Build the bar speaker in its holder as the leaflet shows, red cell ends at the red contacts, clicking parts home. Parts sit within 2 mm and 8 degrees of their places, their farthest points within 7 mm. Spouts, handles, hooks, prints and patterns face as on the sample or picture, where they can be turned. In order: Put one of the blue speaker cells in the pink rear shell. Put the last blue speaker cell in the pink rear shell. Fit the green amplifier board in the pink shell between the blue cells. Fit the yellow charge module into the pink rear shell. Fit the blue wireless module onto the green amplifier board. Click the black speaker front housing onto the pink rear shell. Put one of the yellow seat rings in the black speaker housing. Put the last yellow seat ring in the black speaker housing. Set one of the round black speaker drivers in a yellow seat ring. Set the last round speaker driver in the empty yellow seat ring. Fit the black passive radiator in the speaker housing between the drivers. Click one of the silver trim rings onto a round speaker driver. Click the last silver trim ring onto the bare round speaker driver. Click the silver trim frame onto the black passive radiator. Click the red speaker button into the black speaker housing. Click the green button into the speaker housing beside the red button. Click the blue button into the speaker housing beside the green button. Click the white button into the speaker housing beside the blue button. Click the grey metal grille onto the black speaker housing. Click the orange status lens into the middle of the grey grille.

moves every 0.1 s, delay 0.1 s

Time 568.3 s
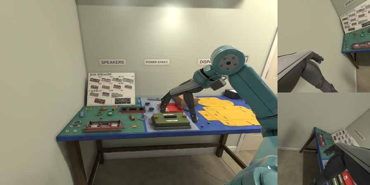C519 R535554343500600500421500562096t515488623i521606624m504606625e603557313 L431507297500600500578500438096t515512623i521394624m504394625e439495219 E449519

hold
R500497500 L501497499e498501502
R501490499e494501509 L502489499e498500506
R502482499e490497513 L502481498e500496508
R501475499501500501500e490489513 L502475499500500501500e506491509
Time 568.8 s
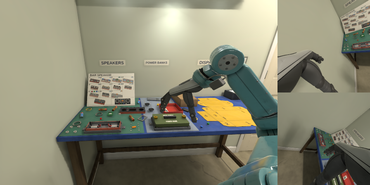C519 R534554343500600500421500562096t515488623i521606624m504606625e601559316 L431506297500600500578500438096t515512623i521394624m504394625e438498221 E449519

R501472499e491482512 L501471499e513487509
R500472500e492479510 L500471500e517485508
R499475501e494478507 L499476501500500500500e515484506
R499479500e496480504 L498480502e512485504
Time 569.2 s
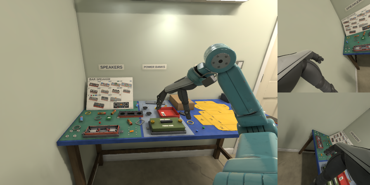C519 R530553346499600501422499562096t515488623i521606624m504606625e593563324 L427505300499600500578501438096t515512623i521394624m504394625e439503228 E449519

R499482501500500499500e497482503 L498483502500500500500e509486504
R499487501e497487502 L498488502e503490504
R499494501e495496503 Le499497505
R499499501499500500500e497501502 L498500501
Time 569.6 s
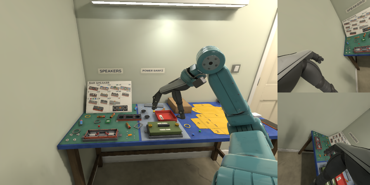C519 R527555349500600501422500562096t515488623i521606624m504606625e588565328 L423507304500600500578500438096t515512623i521394624m504394625e439506232 E449519

Re498501502 L499501501
L500499500500500500500
R500499499
hold
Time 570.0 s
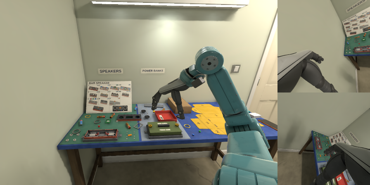C519 R527555349500600500422500562096t515488623i521606624m504606625e587565328 L423508304500600500578500438096t515512623i521394624m504394625e439507233 E449519

B501499499
B505495494
B510489487
L501501502 B515483481
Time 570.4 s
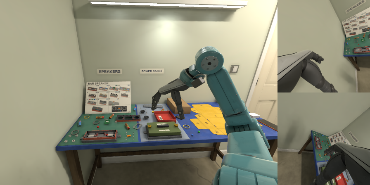C519 R527555349500600500422500562096t515488623i521606624m504606625e587565329 L423507304500600500578500438096t515512623i521394624m504394625e440506232 E449519

B519477475
B523472469
B528467463
B532463459
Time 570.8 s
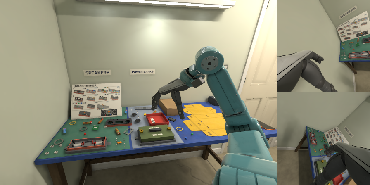C519 R527555349500600500422500562096t515488623i521606624m504606625e586565327 L423508304500600500578500438096t515512623i521394624m504394625e439507230 E449519

B535458454
B537455450
B539452447
B541449444
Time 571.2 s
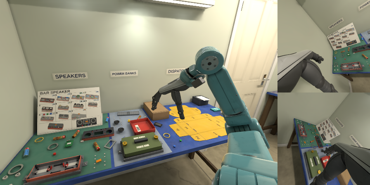C519 R527555349500600500422500562096t515488623i521606624m504606625e585565326 L423508304500600500578500438096t515512623i521394624m504394625e439507228 E449519

B542447442
B543446441
B544446441
B544446441
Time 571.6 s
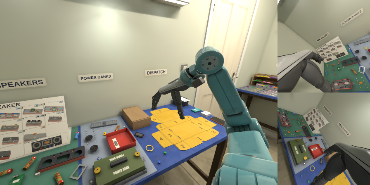C519 R527555349500600500422500562096t515488623i521606624m504606625e585565326 L423508304500600500578500438096t515512623i521394624m504394625e439507227 E449519

B543446441
B542448443
B540450445
B538453448
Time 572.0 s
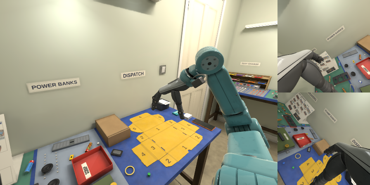C519 R527555349500600500422500562096t515488623i521606624m504606625e585565326 L423508303500600500578500438096t515512623i521394624m504394625e439506227 E449519

B536457452
B533461456
B529465461
B526470466
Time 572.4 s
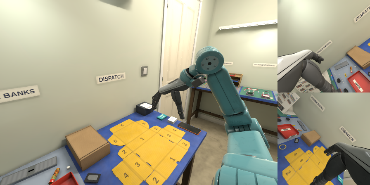C519 R527555349500600500422500562096t515488623i521606624m504606625e586565327 L423508303500600500578500438096t515512623i521394624m504394625e439506229 E449519

B522475472
B517480478
B512486484
B507492490
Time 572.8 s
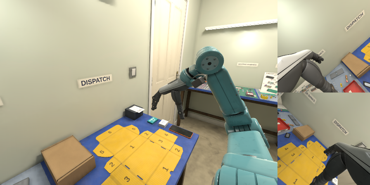C519 R527555349500600500422500562096t515488623i521606624m504606625e587565327 L423508303500600500578500438096t515512623i521394624m504394625e439506231 E449519

hold
hold
hold
hold
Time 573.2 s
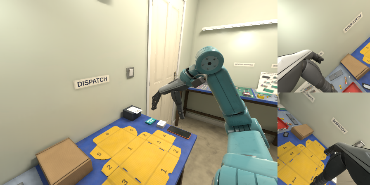C519 R527555349500600500422500562096t515488623i521606624m504606625e587565329 L423508303500600500578500438096t515512623i521394624m504394625e439507233 E449519

hold
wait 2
E502501
E517510
E544524
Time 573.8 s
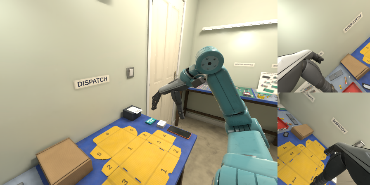C519 R527555349500600500422500562096t515488623i521606624m504606625e587565328 L423508304500600500578500438096t515512623i521394624m504394625e439507233 E449519

E577542
E608559
E631572
E644579
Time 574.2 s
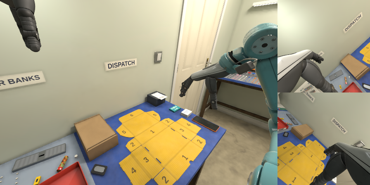C528 R559551337500600500442500581096t515488623i521606624m504606625e612561301 L447504322500600500558500419096t515512623i521394624m504394625e444503250 E465528

E646580
E636575
E615564
E585547
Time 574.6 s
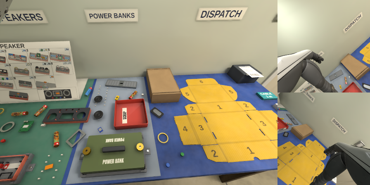C548 R613543284500600500500500600096t515488623i521606624m504606625e635553224 L513496337500600500500500400096t515512623i521394624m504394625e468495281 E501547

E551528
hold
hold
hold
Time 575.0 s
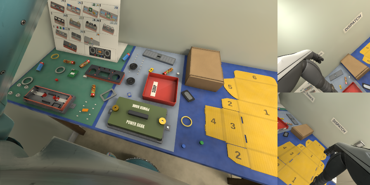C557 R625540251500600500529500596096t515488623i521606624m504606625e628550187 L544493331500600500471500404096t515512623i521394624m504394625e484492290 E518557

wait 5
Li501500500m501500500
Li502500500
Li502500500m502500500
hold
hold
hold
hold
L490504502500497500500t500498501i501506501m500503500
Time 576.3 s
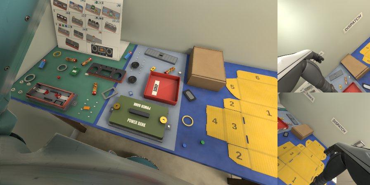C557 R625540250500600500530500595096t515488623i521606624m504606625e627550186 L545493331500600500470500405096t515512623i523394624m506394625e485492290 E518557

L478510505501493500500t500492501i501511501m500508500e477508530
L466516509501490500500t500488501i500514501m500512500e461507536
L458520510501487501500t500487501i500512500m500512500e451501531
L453523510500486502500i500511500m500512500e447497524
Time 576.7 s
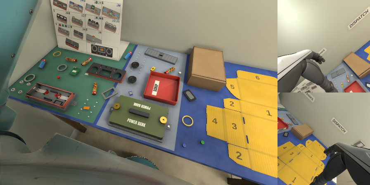C557 R625540250500600500530500595096t515488623i521606624m504606625e627550186 L537496332500600502478502402088t515507624i524405626m506401625e476494300 E518557

L450524510500485502500t500495499i500511500m500512500e447497518
L449525511501485501500t500497498i500512500m500512500e450499514
L450524511501484501500t500493499i500512500m500512500e452500509
L450523511501484501500t500490500i500512500m500512500e454498503
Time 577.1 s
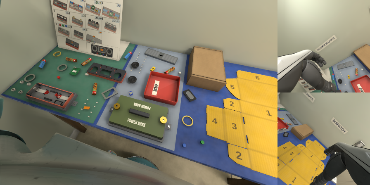C557 R625540250500600500530500595096t515488623i521606624m504606625e627550186 L516506337498600503500503400063t515496625i524420626m506416625e453494308 E518557

L450523511501485502500t500489500i500506500m500512500e455495497
L450524511501485502500t500489500i500506500m500505500e456493492
L451523511501485501500t500489500m500505500e458491488
L450523511501485501500t500493500i500501500m500501500e461492486
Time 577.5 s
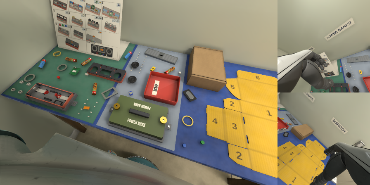C557 R625540250500600500530500595096t515488623i521606624m504606625e627550186 L495516341495600504522505403039t515484625i524430626m506430625e434492307 E518557

L450524511501484501500t500498499i500503499m500505499e465492484
L450524511501484502500t500499500i500501500m500502500e468497486
L450523511501485502500t500499500i500501500m501500500e470506492
L450524512501485501500t500494499i500502499m500501499e470515497
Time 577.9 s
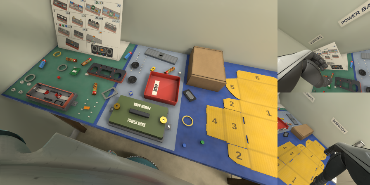C557 R625540250500600500530500595096t515488623i521606624m504606625e627550186 L474527346493600505544507410029t515478624i524434625m506433625e418490301 E518557

L450524512501484501500t500498500i500499500m500499500e471518498
L450524512502484502500t500498500i499500500m500501500e473519498
L450524511502485502500t500495499i500502500m500503500e473519496
L450524511502485502500t500490498i499505499m500506499e475519495
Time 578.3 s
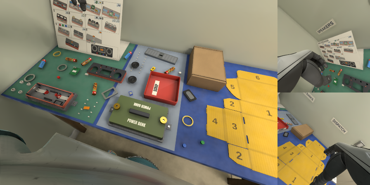C557 R625540250500600500530500595096t515488623i521606624m504606625e627550186 L452537350490599504563510423026t516475624i524434625m506433625e406497300 E518557

L450524511501484502500t499500500i500499500m500499500e477519495
L450524512501484501500m500497501e479520495
L450524512502485501500i501496501e480520494
L450524511502485502500t500502501e481523495
